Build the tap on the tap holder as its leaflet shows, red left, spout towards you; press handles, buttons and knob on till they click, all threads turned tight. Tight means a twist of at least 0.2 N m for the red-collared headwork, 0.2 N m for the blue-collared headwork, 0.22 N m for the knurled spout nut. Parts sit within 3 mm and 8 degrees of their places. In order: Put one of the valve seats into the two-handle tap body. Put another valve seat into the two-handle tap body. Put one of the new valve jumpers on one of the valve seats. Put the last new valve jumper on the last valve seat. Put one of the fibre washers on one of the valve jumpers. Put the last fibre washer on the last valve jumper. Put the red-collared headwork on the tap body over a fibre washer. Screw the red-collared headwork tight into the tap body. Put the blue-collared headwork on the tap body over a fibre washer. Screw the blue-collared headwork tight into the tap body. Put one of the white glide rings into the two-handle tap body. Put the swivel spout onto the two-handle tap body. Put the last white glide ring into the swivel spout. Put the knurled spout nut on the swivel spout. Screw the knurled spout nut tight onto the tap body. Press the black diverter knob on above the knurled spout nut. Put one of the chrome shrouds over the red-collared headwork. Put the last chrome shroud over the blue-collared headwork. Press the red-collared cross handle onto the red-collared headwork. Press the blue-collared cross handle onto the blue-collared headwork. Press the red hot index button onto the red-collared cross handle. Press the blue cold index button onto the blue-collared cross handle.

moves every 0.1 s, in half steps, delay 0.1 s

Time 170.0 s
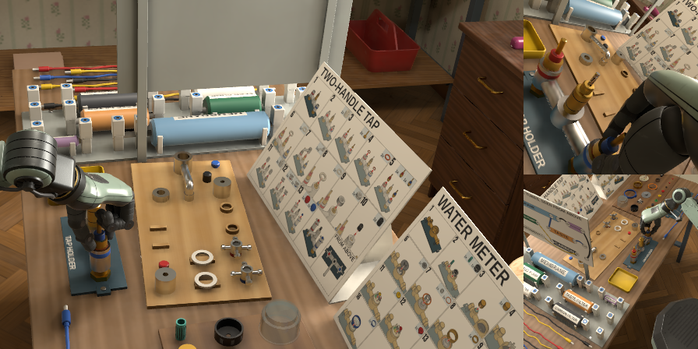C533 R447708508503600504566495575011t520534649i521575651m508554584r487550574e346671487

Rt498497499i502503499
Rt491500500i509501500
Rt484505500i515496500
Rt483509500i516492500
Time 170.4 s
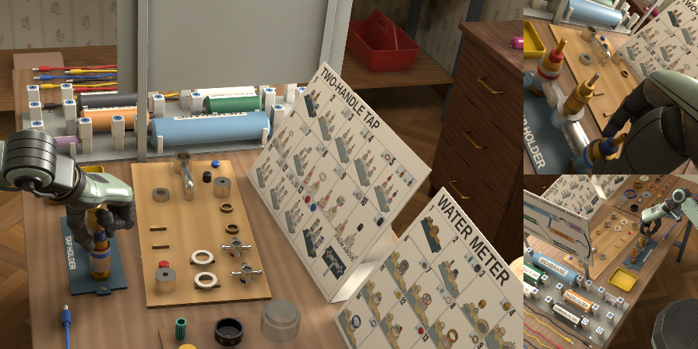C533 R447708508503600504566495575015t513532649i529577650m508554584r487550574e346671487

Rt490510500i509491500
Rt501512500i500489499
Rt510514499i493485497
Rt513515498i491484495
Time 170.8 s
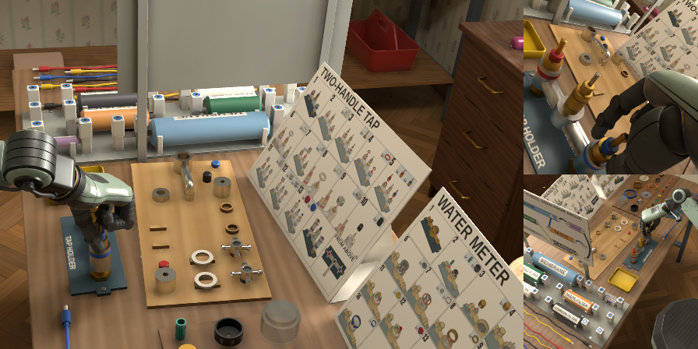C533 R447708508503600504566495575000t504541649i537567650m508554584r487550574e346671487

Rt514510499i493489496
Rt514509498i493489495
Rt515510498
R500502500t516511497i493489494
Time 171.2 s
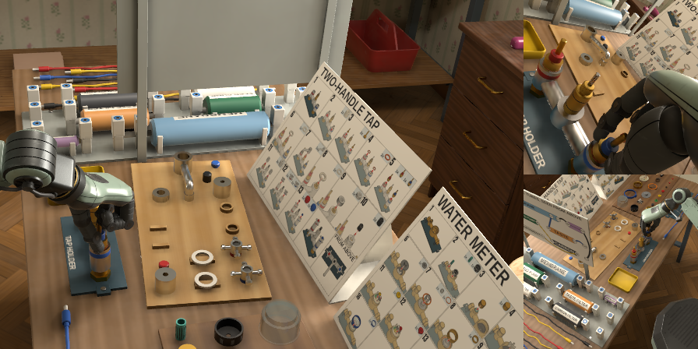C533 R447708508503600504566495575002t506540649i534568651m508554584r487550574e346671487

Rt516512496i493488494
Rt517514495i493487494
Rt516515495i494486494
Rt514517495i495485494
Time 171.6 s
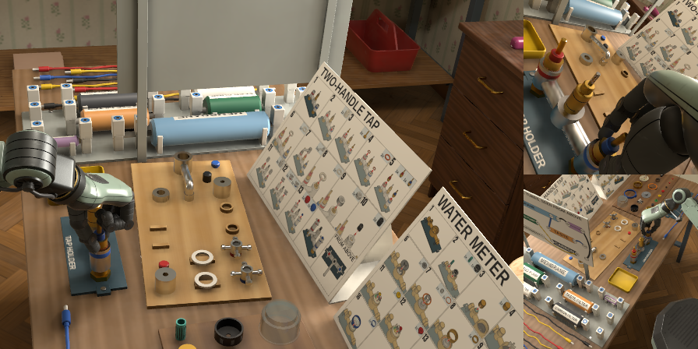C533 R447708508503600504566495575009t514535649i526573651m508554584r487550574e346671487

Rt512518495
Rt504499500i497502500
Rt502496499i499504500
Rt500496499i501504500
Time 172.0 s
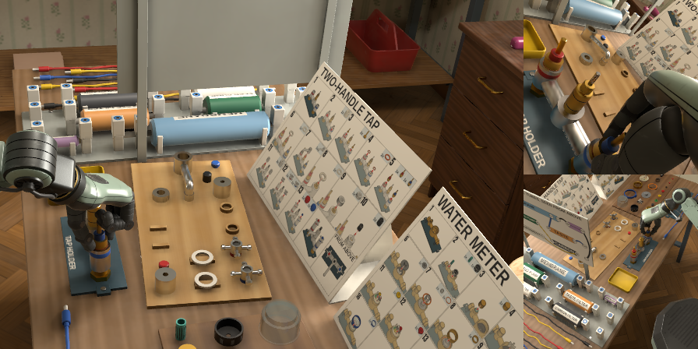C533 R447708508503600504566495575012t521534649i521575650m508554584r487550574e346671487

Rt494498500i506502500
Rt486503500i512498500
Rt483508500i516493500
Rt486510500i512491500
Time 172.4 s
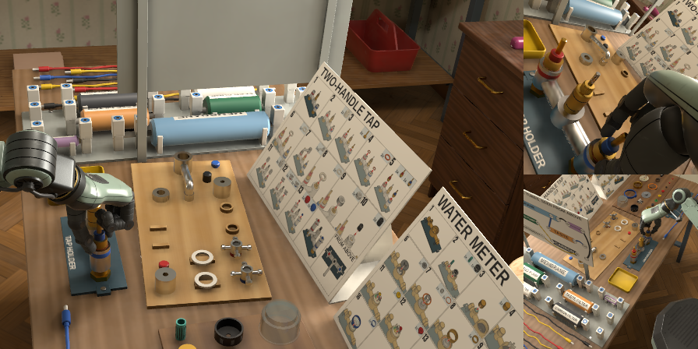C533 R447708508503600504566495575012t509534649i533575651m508554584r487550574e346671487

Rt496511500i504490499
Rt507513499i496487497
Rt513515498i492485495
Rt515510499i493488496
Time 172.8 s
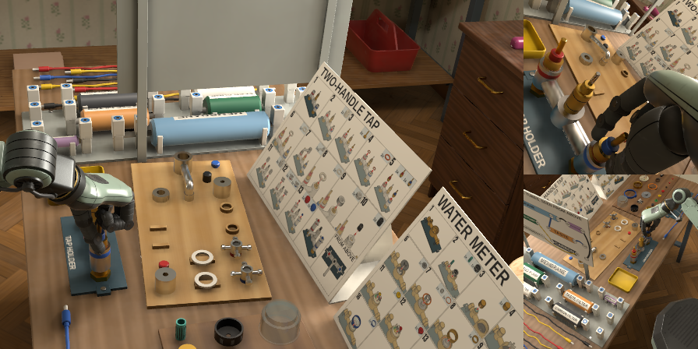C533 R447708508503600504566495575000t504542649i537567650m508554584r487550574e346671487

Ri493489496
Rt515510498i493489495
Rt515511497i492488494
Rt515512496i492488494
